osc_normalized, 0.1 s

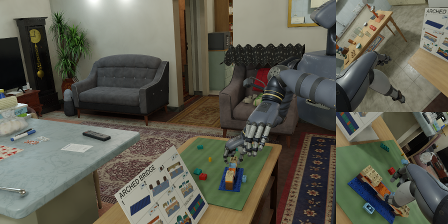R 358 -268 114, 0 -12 -99, 91 -42 5, 22, tips 16 21 124, 16 72 125, 6 43 73, -10 41 65, -21 39 59. L 532 162 395, 0 0 -100, -91 -42 0, 96, tips 15 12 123, 21 -106 124, 4 -106 125, -13 -107 122, -28 -104 102. Base. Camera 1082 935 792, -31 -90 -29, -94 35 -6

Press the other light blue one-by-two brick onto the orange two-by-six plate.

[-0.025, 0.014, 0.003, -0.082, 0.018, 0.148, 0.41, 0.000, 0.000, 0.000, 0.000, 0.000, 0.000, 0.000, 0.000, 0.000, 0.000, 0.000, 0.000, 0.000, 0.000, 0.000, 0.000, 0.000, 0.000, 0.000, 0.000, 0.000, -1.00, 0.000, 0.000, 0.000, 0.000, 0.000, 0.000, 0.000, 0.000, 0.000, 0.000, 0.000, 0.000, 0.000, 0.000, 0.000, 0.000, 0.000, 0.000]
